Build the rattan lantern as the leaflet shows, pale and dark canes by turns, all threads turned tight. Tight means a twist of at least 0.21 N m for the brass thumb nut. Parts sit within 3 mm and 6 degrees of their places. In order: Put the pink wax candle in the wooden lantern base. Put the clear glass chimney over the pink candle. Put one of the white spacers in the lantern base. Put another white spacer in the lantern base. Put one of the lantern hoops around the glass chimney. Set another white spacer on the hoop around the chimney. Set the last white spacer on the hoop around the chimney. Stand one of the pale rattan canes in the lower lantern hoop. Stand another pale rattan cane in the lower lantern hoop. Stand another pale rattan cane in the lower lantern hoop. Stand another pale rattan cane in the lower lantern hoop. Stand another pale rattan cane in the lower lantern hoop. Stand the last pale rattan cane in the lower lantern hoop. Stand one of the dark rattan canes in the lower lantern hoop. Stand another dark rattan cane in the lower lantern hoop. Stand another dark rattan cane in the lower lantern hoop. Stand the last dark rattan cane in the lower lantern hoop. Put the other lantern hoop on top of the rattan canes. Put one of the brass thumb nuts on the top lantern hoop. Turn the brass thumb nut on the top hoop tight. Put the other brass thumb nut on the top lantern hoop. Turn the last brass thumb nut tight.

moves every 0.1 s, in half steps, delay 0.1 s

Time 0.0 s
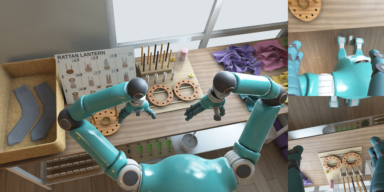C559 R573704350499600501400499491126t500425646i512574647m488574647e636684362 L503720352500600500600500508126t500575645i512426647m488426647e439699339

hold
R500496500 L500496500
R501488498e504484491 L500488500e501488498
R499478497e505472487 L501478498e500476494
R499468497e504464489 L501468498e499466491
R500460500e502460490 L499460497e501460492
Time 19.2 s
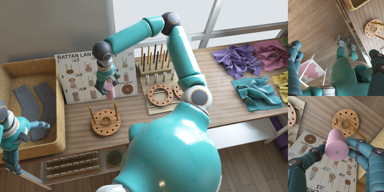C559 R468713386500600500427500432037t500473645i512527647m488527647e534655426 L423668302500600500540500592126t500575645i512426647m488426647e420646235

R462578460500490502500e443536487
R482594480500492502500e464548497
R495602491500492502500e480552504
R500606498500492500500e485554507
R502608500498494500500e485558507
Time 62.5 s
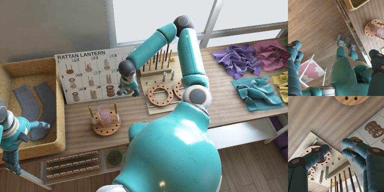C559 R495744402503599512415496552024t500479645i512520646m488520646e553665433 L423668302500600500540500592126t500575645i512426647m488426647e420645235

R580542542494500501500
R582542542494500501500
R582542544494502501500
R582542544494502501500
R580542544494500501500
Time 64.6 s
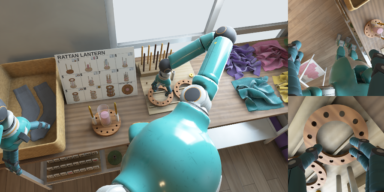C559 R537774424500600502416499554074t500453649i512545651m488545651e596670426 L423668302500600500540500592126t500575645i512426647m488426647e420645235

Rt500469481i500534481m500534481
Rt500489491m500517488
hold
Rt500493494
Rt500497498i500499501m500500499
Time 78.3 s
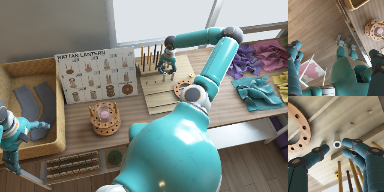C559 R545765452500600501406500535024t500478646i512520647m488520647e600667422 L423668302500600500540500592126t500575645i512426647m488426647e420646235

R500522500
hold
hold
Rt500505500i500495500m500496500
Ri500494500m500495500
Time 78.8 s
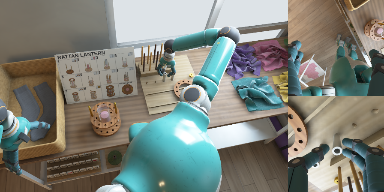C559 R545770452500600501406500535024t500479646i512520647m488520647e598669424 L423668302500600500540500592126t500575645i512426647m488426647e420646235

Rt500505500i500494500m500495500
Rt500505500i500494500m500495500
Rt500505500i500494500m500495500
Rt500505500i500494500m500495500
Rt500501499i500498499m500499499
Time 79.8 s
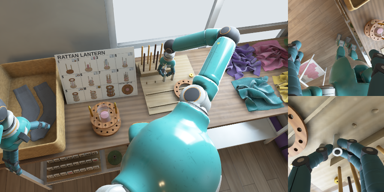C559 R545770452500600501406500535007t500487645i512510646m488512646e598669424 L423668302500600500540500592126t500575645i512426647m488426647e420646235

R498444498
R487426487500498502500
R475424471500494500500
R458438454500490500500
R443452442500488500500
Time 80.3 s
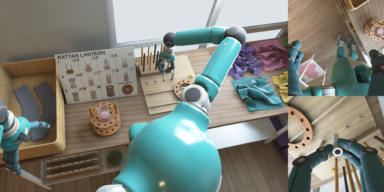C559 R541754448500600502405499532007t500488645i512510647m488512646e603665420 L423668302500600500540500592126t500575645i512426647m488426647e420646235

R438460436498486500500
R436460434498486502500
R436460434500488502500e464496519
R438460436500488502500e458490520
R438460436500486502500
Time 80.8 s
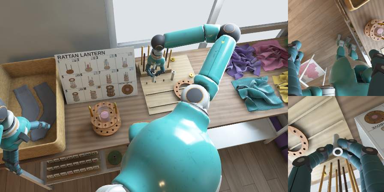C559 R524742430499600502402498520007t500488645i512510647m488512646e597665423 L423668302500600500540500592126t500575645i512426647m488426647e420646235

R440462436498486500500
R438460436498486500500
R438460436500488502500
R438460434500488502500
R438460434500486502500e421478511
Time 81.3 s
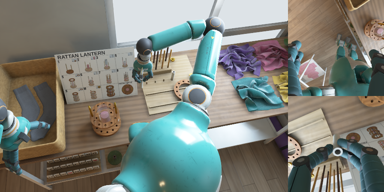C559 R506731412497600501400497507007t500488645i512510647m488512646e581662430 L423668302500600500540500592126t500575645i512426647m488426647e420645235

R436460436500486502500
R438460436498486502500
R438460434498486502500
R438460436500488502500
R438460436500488502500e413474482
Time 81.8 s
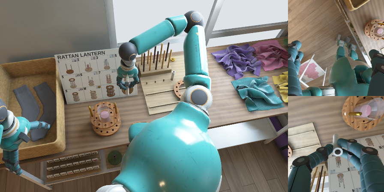C559 R489720394496600501400496494007t500488645i512510647m488512646e558657431 L423668302500600500540500592126t500575645i512426647m488426647e420645235

R442464438500486500500e420470476
R454480453500490500500
R471498471500494502500
R487506487
R494504495
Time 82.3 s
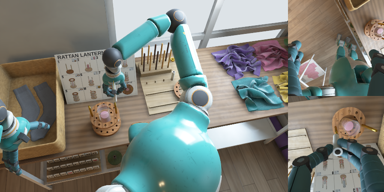C559 R476714381495600500401495485007t500488645i512510647m488512646e539651426 L423668302500600500540500592126t500575645i512426647m488426647e420646235

hold
R498500498
hold
hold
hold
R500510500
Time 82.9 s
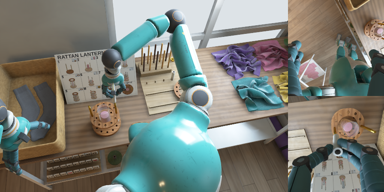C559 R476714381495600500401495485007t500488645i512510647m488512646e537652426 L423668302500600500540500592126t500575645i512426647m488426647e420646235

R500520500500500498500
R502524500
R500524500
R500524500
R500524500
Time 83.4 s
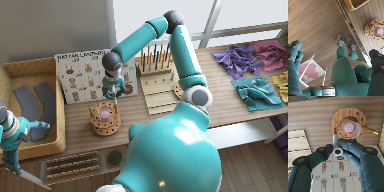C559 R476719381496600500401496485007t500488645i512510647m488512646e536654426 L423668302500600500540500592126t500575645i512426647m488426647e420646235

R500530500
R500538500
R500552500
R500564500
R500568500e485528505
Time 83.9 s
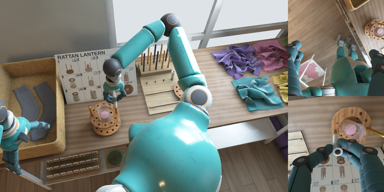C559 R476729381496600500401496485007t500488645i512510647m488512646e534659428 L423668302500600500540500592126t500575645i512426647m488426647e420646235

R500566500
R500550500
R500534500
R500516500
hold
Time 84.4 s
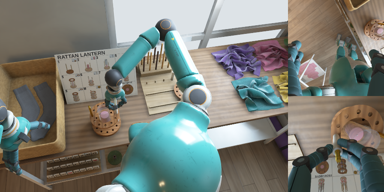C559 R476745381496600501401496485007t500488645i512510647m488512646e531666429 L423668302500600500540500592126t500575645i512426647m488426647e420646235

hold
Rt500505498i500495498m500495498
R500500502t500502499i500498499m500498499
Rt500499500i500501500m500501500
Rt500498500i500502500m500502500
Rt500497500i500503500m500503500
Rt500496500i500504500m500504500
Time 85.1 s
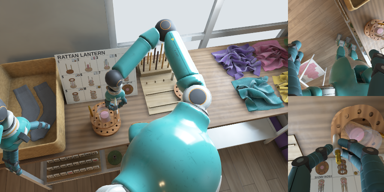C559 R476745381496600501401496485010t500486645i512512647m488513646e531666429 L423668302500600500540500592126t500575645i512426647m488426647e420646235

Rt500494500i500508500m500506500
hold
Ri500504500
hold
hold
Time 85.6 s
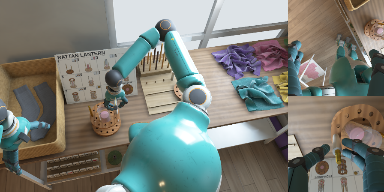C559 R476745381496600501401496485024t500479645i512520647m488520646e531666429 L423668302500600500540500592126t500575645i512426647m488426647e420646235

hold
R500494500
R500470500
R500444500
R504424502
R513420511
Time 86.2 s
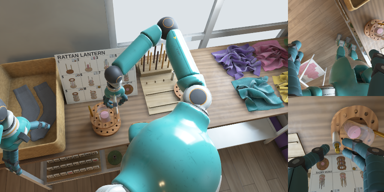C559 R476736381496600501401496485024t500479645i512520647m488520646e532663429 L423668302500600500540500592126t500575645i512426647m488426647e420646235

R537454534e560474508
R561498556500500498500e585496518
R572522565e595512519
R572526565
R570528563
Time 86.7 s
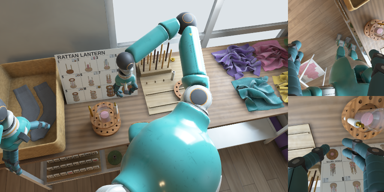C559 R490731393496600501401496485024t500479645i512520647m488520646e551659431 L423668302500600500540500592126t500575645i512426647m488426647e420645235

R570526563
R570528565502498498500
R570528565
R568526565500500498500
R568526563
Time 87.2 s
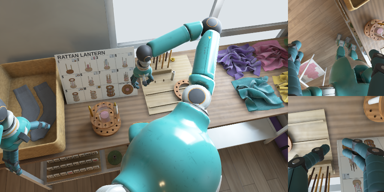C559 R509738411497600501401497484024t500479645i512520647m488520646e578663431 L423668302500600500540500592126t500575645i512426647m488426647e420646235

R570526565500500498500
R570526565
R570526563
R570528565
R570528565
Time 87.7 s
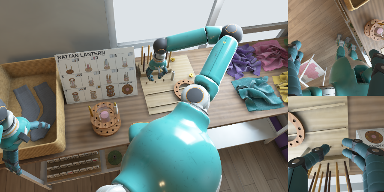C559 R529746429498600501401498484024t500479645i512520647m488520646e599664422 L423668302500600500540500592126t500575645i512426647m488426647e420646235

R570526565502498498500
R568526563
R568526563500500498500
R570526565500500498500e519504486
R567526561
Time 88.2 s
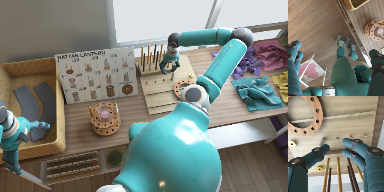C559 R549753447500600500401500484024t500479645i512520647m488520646e608663415 L423668302500600500540500592126t500575645i512426647m488426647e420646235

R546530543
R528532523
R511522511
R504510504
R502504502
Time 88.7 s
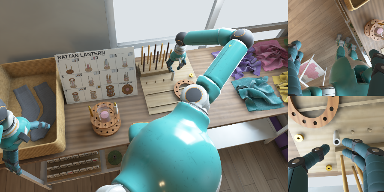C559 R558760455500600501401500483024t500479645i512520647m488520646e609664415 L423668302500600500540500592126t500575645i512426647m488426647e420646235

hold
hold
hold
R498522500
R498542500
R500546500
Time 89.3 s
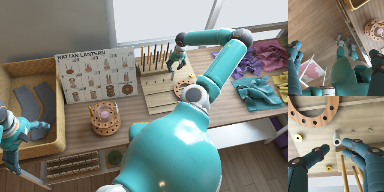C559 R558762455500600501401500483024t500479645i512520647m488520646e608665416 L423668302500600500540500592126t500575645i512426647m488426647e420646235

R500538500
R500522498
hold
R500500500
hold
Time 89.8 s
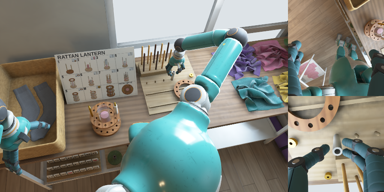C559 R558770455500600501401500483024t500479645i512520647m488520646e605666419 L423668302500600500540500592126t500575645i512426647m488426647e420646235

Rt500504500i500496500m500496500
Ri500495500
Rt500504500i500495500m500496500
Rt500504500i500495500m500496500
Rt500504500i500495500m500496500
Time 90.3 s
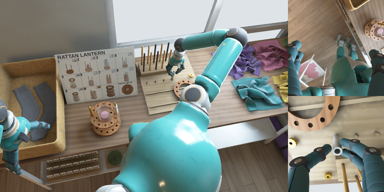C559 R558770455500600501401500483015t500483645i512515647m488516646e605666419 L423668302500600500540500592126t500575645i512426647m488426647e420646235

Rt500504500i500495500m500496500
Rt500504500i500495500m500495500
Rt500501500i500499500m500499500
Rt500503498i500497498m500498499
Rt500507497i500495497m500496498
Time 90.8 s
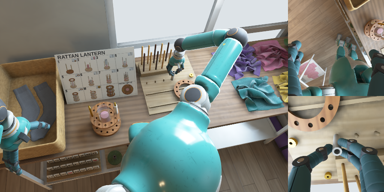C559 R558770455500600501401500483009t500486646i512511647m488513647e605666419 L423668302500600500540500592126t500575645i512426647m488426647e420646235

R500496500t500509496i500493497m500494497
R500470500
R496442498m500495498
R483428486500498500500
R464428475500494500500
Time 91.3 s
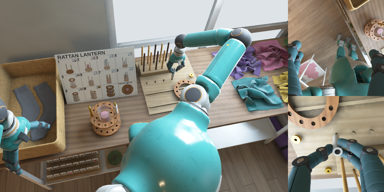C559 R558762455500600501401500483007t500487645i512511646m488512646e607665417 L423668302500600500540500592126t500575645i512426647m488426647e420646235

R443442460498490500500
R428462451498488500500
R421470446498488500500
R421470444500488502500
R421470444500488502500
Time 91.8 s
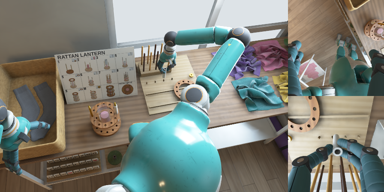C559 R540749442500600501404500473007t500487645i512511646m488512646e606664417 L423668302500600500540500592126t500575645i512426647m488426647e420646235

R423470444498488500500
R421470444498486500500
R421470444500486502500e441494529
R421468444500488502500e431492530
R423468444498488502500e427494527
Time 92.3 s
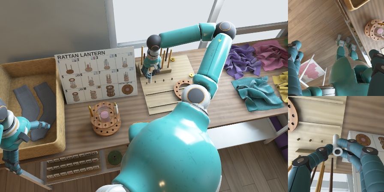C559 R518740427498600501408499462007t500487645i512511646m488512646e593664426 L423668302500600500540500592126t500575645i512426647m488426647e420646235

R423472444498488502500e421494525
R423470446498488500500
R421470444498488500500
R421468444500488502500
R423468444500486502500
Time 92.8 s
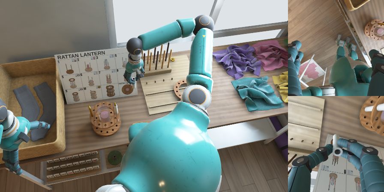C559 R496732412498600499413498451007t500487645i512511646m488512646e570662432 L423668302500600500540500592126t500575645i512426647m488426647e420646235

R423468444500486502500e410484495
R421470446500488502500e409484489
R421470446498488502500e409486483
R421472444498488502500e414488480
R421468444500488502500e412486472
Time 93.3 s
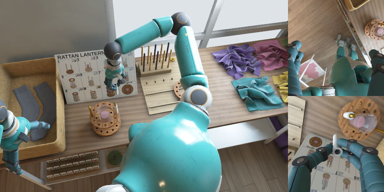C559 R474723397497600498419497441007t500487645i512511646m488512646e545658430 L423668302500600500540500592126t500575645i512426647m488426647e420646235

R423470444500488502500e415488466
R423470444500486502500e419490462
R423468446500486502500e422488456
R426474449500488500500e426494455
R444486459500492502500e445498463
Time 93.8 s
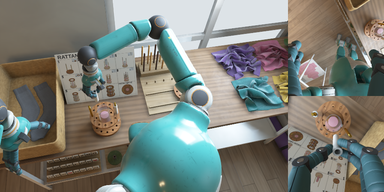C559 R453714381497600498427496431007t500487645i512511646m488512646e521655420 L423668302500600500540500592126t500575645i512426647m488426647e420646235

R464502475500494502500
R483508488
R492506495
hold
hold
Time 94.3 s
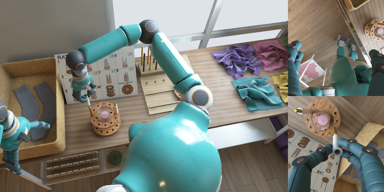C559 R445714376496600498430496429007t500487645i512511646m488512646e512655414 L423668302500600500540500592126t500575645i512426647m488426647e420645235

R500500500
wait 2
R500512500500500498500
R500522500
R500524500500500498500
R500522500
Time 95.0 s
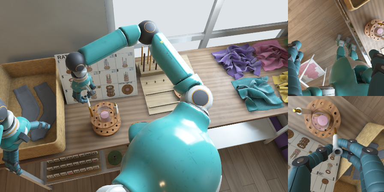C559 R445717376497600498430496429007t500487645i512511646m488512646e511657414 L423668302500600500540500592126t500575645i512426647m488426647e420645235

R500524500
R500524500
R500530500
R500538500
R500552500e494520503
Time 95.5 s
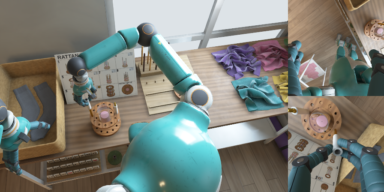C559 R445724376498600498430497429007t500487645i512511646m488512646e510660415 L423668302500600500540500592126t500575645i512426647m488426647e420645235

R500564500e492524503
R500568500e490532503
R500564500e492532503
R500550500
R500532500
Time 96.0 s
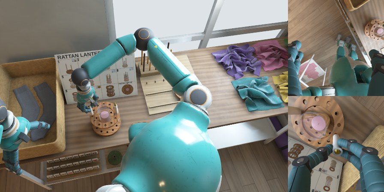C559 R445740376498600498430497429007t500487645i512511646m488512646e508668416 L423668302500600500540500592126t500575645i512426647m488426647e420646235

R500514500
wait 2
Rt500505498i500495498m500496499
Rt500502499i500498499m500499499
Rt500499500i500501500m500501500
Rt500498500i500502500m500502500
Rt500497500i500503500m500503500
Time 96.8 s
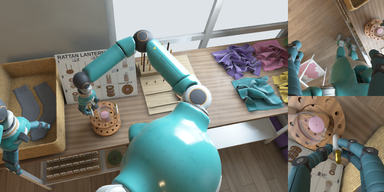C559 R445745376498600498430497429008t500486645i512511646m488513646e507670416 L423668302500600500540500592126t500575645i512426647m488426647e420646235

Rt500496500i500504500m500504500
Rt500495500i500507500m500506500
Rm500504500
Rt500497500
hold
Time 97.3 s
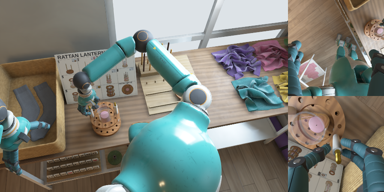C559 R445745376498600498430497429020t500481645i512518646m488519646e507670416 L423668302500600500540500592126t500575645i512426647m488426647e420646235

hold
hold
R500494500
R500468500
R500438500
R504414504
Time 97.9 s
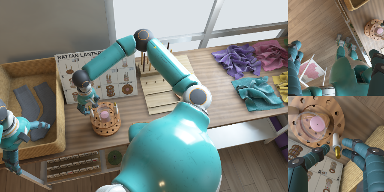C559 R445740376498600498430497429023t500479645i512520647m488519646e508669416 L423668302500600500540500592126t500575645i512426647m488426647e420646235

R509404515e524450502
R521410536498502500500e541452512
R535428558m500501500
R547454577496504500500
R554480587
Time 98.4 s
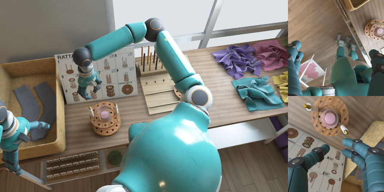C559 R451717386497600497429496430023t500479645i512520647m488520646e518657419 L423668302500600500540500592126t500575645i512426647m488426647e420645235

R554490591498504500500
R554494589496504500500e577502531
R556496590496504500500e576500525
R556496592498504500500
R555498594498504500500
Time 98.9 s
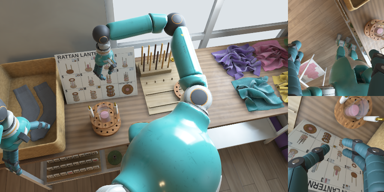C559 R467715410497600493426493433024t500479645i512520647m488520646e539658429 L423668302500600500540500592126t500575645i512426647m488426647e420646235

R556496592498504500500
R556496592496504500500
R554494591496504500500e554506505
R554496589498504500500e544502502
R554496589498504500500e540502500
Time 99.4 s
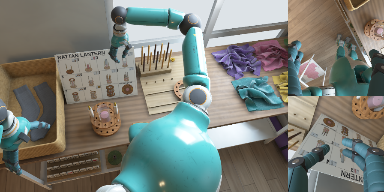C559 R482714436496599490424490436024t500479645i512520647m488520646e557661432 L423668302500600500540500592126t500575645i512426647m488426647e420646235

R556496592498504500500
R556494592498504500500
R554498589498504500500
R554498589498504502500
R554510589498502502500
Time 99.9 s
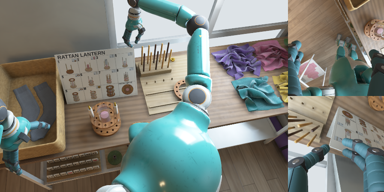C559 R498712461495599487421488439024t500479645i512520647m488520646e565663433 L423668302500600500540500592126t500575645i512426647m488426647e420645235

R550528583498502500500e494510503
R538558564498502498500e491520505
R524578544500502500500e495534510
R514576523500502500500e501528506
R505556509
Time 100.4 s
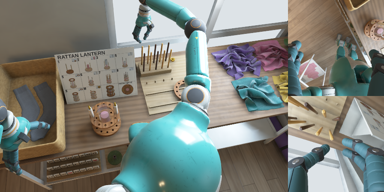C559 R509726478494599484420486441024t500479645i512520647m488520646e564669434 L423668302500600500540500592126t500575645i512426647m488426647e420646235

R500534500
R498514498
R500504500
R500502500
hold
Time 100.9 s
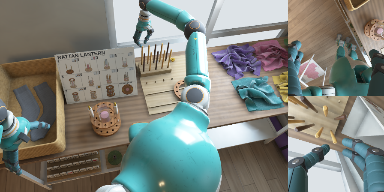C559 R509733479494599484420486441024t500479645i512520647m488520646e564672435 L423668302500600500540500592126t500575645i512426647m488426647e420646235

hold
R500514500t500503500i500497500m500497500
R500530500t500502500i500498500m500499500
R500534500i500498500m500498500
R498526500t500502500i500498500
R498516500t500506498i500495498m500495499
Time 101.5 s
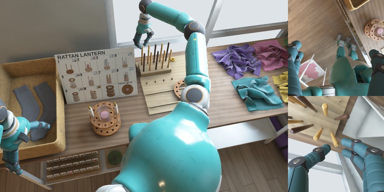C559 R509738479494599484420486441020t500481645i512518647m488519646e564674435 L423668302500600500540500592126t500575645i512426647m488426647e420646235

R500506500t500501500i500499500m500499500
Rt500504499i500496499m500497499
Rt500497502i500502501m500501501
Rt500504502i500496501
hold
Rt500505500
